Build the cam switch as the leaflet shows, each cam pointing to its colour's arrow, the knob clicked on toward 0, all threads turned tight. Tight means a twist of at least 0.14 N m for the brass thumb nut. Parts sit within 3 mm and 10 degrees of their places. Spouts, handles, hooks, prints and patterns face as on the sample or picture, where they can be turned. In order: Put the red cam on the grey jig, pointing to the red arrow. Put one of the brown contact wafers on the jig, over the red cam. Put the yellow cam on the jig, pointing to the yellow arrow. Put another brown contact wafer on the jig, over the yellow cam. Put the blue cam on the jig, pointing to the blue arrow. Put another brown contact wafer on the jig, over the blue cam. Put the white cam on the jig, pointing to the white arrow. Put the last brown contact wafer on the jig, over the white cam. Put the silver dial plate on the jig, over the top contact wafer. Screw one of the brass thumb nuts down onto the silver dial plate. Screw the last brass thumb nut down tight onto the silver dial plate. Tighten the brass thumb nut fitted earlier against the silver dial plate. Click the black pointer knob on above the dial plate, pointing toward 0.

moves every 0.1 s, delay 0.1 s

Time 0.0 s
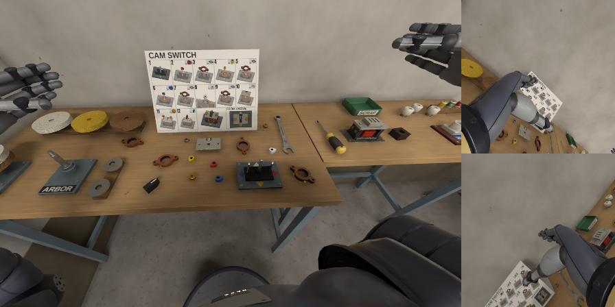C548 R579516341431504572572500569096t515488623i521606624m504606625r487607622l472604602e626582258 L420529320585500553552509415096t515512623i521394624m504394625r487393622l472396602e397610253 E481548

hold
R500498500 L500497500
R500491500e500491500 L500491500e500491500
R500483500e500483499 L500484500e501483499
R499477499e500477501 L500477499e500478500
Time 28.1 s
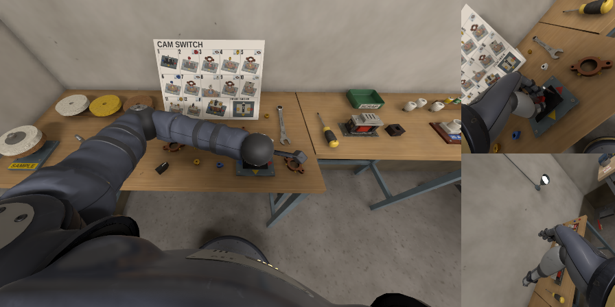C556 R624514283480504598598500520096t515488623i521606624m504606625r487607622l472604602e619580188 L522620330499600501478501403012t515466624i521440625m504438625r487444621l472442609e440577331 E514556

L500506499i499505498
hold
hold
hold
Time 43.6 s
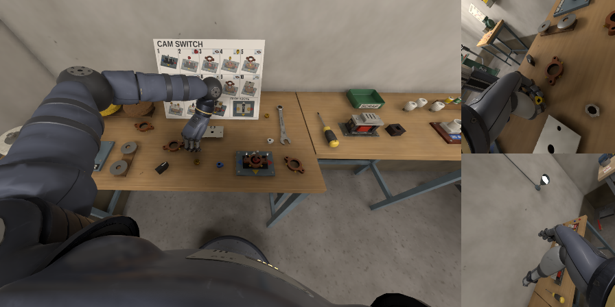C556 R624514283480504598598500520096t515488623i521606624m504606625r487607622l472604602e619580188 L463626352500600500563500578016t516468624i521441624m504434625r488440621l472439609e419553333 E514556

Re499500499 L507463497500497500500e501474501
L517458494500497500500t499492498e508469502
L529457490499496500500m500506498e515473503
L539462486499495500500e524472504
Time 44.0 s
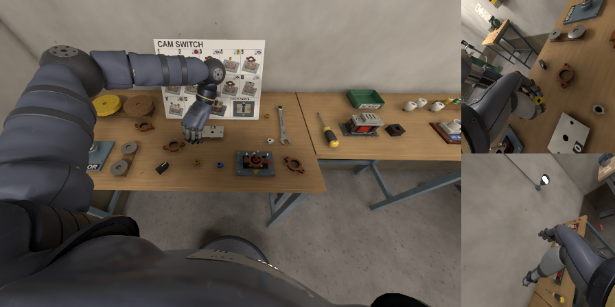C556 R624514283480504598598500520096t515488623i521606624m504606625r487607622l472604602e619580188 L469609350500600500560500580016t515469624i521441624m504434625r488441621l472439609e420543333 E514556

L546470484500495500500t499489497i500503499m500507498e532477505
L550478482500496500500i500504499m501507498e536487505
L552485481499496499500t500487496i500505499m501508498e537494504
L553492481499495499500m501508497e540498503
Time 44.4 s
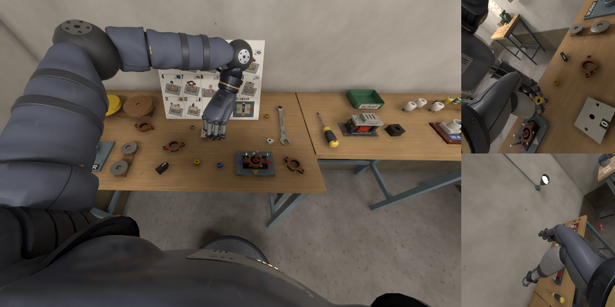C556 R624514283480504598598500520096t515488623i521606624m504606625r487607622l472604602e619580188 L489597343500600500554500584016t515468624i521441624m504434625r488441621l472439609e433534335 E514556

L554497481500495499500t500486496i500506498m500510497r500501500l500502500e543502502
L550503482500496500500e541506500
L544508484500496500500e537507498
L534513488500497499500
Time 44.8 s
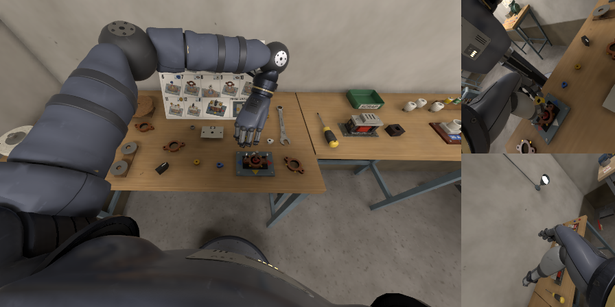C556 R624514283480504598598500520096t515488623i521606624m504606625r487607622l472604602e619580188 L511597335500600499548501588015t515468624i521442624m503434626r488442621l472441609e451535336 E514556

L524516492500498499500
L513516496500498499500
L504514498
L500508500
